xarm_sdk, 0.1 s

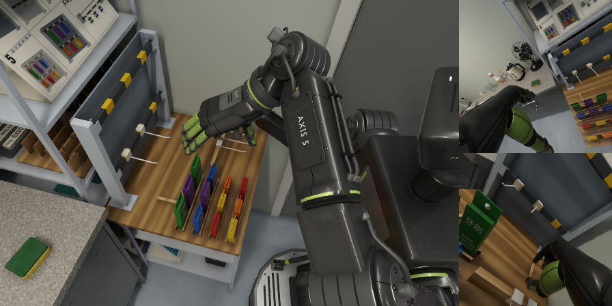R 469 -458 128, 18 -12 -98, 96 -18 20, 19, tips 15 23 124, 15 70 125, 6 43 74, -10 40 66, -22 39 59. L 421 -67 583, 0 0 -100, -100 0 0, 96, tips 15 12 123, 21 -106 124, 4 -106 125, -13 -107 122, -28 -104 102. Base. Camera 418 304 1044, -2 -59 -80, -100 -2 4
right.set_servo_cartesian([469.0, -458.0, 128.3, 168.6, 5.0, 78.3])
right.set_gripper_position(165)
right.move_thumb(14.9, 23.2, 124.3)
right.move_index(15.4, 70.3, 125.4)
right.move_middle(6.3, 43.4, 73.9)
right.move_ring(-9.8, 39.7, 65.6)
right.move_little(-21.5, 39.4, 59.1)
left.set_servo_cartesian([421.4, -66.5, 582.9, 179.9, 0.1, -90.0])
left.set_gripper_position(850)
left.move_thumb(15.0, 12.0, 123.1)
left.move_index(21.1, -105.7, 124.2)
left.move_middle(4.0, -106.2, 125.3)
left.move_ring(-12.5, -106.9, 121.5)
left.move_little(-28.1, -104.4, 102.2)
base.move(0.0, 0.0, 0.0)

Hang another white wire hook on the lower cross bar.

right.set_servo_cartesian([439.8, -460.7, 105.5, 168.7, 9.0, 75.3])
right.set_gripper_position(160)
right.move_thumb(15.0, 23.1, 124.3)
right.move_index(15.3, 70.1, 125.4)
right.move_middle(6.2, 43.5, 74.1)
right.move_ring(-9.8, 39.7, 65.7)
right.move_little(-21.2, 39.4, 58.2)
left.set_servo_cartesian([421.8, -66.5, 582.7, 179.9, 0.1, -90.0])
